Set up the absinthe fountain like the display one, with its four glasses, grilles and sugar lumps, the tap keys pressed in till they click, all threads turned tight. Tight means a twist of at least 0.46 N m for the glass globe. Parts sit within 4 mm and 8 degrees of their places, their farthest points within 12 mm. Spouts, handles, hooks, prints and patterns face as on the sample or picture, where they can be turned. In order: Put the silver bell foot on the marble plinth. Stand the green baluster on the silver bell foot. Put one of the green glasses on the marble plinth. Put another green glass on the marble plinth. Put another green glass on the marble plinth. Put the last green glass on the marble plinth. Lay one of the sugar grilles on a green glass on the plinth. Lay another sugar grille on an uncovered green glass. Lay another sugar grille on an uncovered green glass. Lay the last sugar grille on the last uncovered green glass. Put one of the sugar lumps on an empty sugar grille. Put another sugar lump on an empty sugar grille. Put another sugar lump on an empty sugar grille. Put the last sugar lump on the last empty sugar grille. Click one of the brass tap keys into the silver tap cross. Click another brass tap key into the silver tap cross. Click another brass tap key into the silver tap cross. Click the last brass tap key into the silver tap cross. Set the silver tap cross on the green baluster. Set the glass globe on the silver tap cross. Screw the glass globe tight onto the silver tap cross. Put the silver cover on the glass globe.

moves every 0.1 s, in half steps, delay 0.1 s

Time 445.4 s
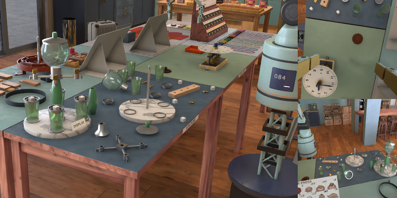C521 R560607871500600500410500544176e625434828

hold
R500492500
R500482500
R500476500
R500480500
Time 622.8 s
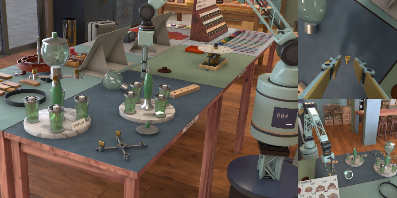C521 R501668792500600500502500600045e587503784

R500538500502498500500
R500530500
R500526500
R500514502
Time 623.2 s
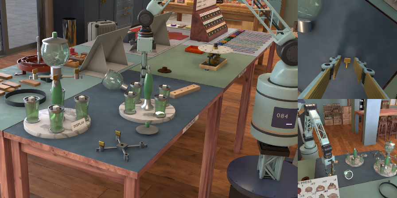C521 R501677792501600501501499600045e583507785

hold
hold
hold
R500500500500500500476
hold
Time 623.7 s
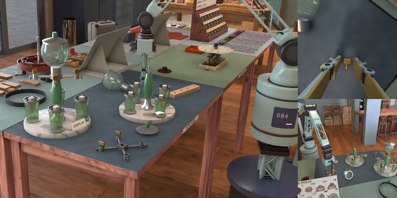C521 R501678792500600501501499600045e582508785

hold
hold
hold
hold
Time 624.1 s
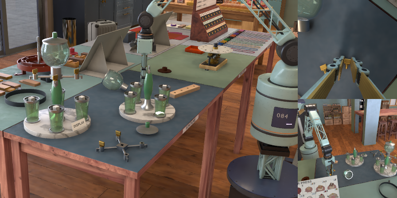C521 R501678792500600501501499600023e582508785

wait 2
R500498500
R500496500500506500500
R500496500500534500500
R500498500502564500500
R500500500502580500500
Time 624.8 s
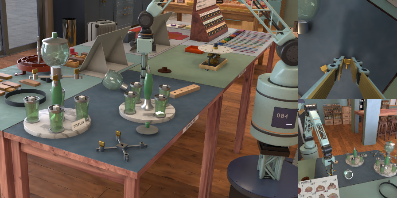C521 R501678792501600501518499598023e582508785

R500500500500582500500
R500500502500582500500
R500500500500582500500
R500500500502582500500
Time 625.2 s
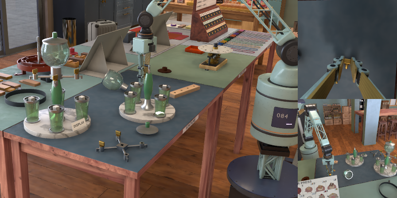C521 R501678792501600501565499576023e582508785

R500500500502582500500
R500500500500582502500
R500500500500582502500
R500500500500580500500
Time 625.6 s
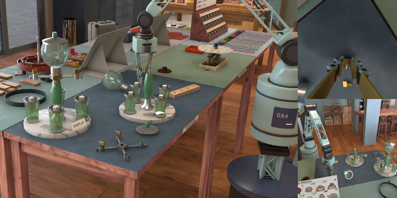C521 R501678792501600501597499525023e582508785

R500502500500564500500
R500502500500532500500
R500502500498508500500
hold
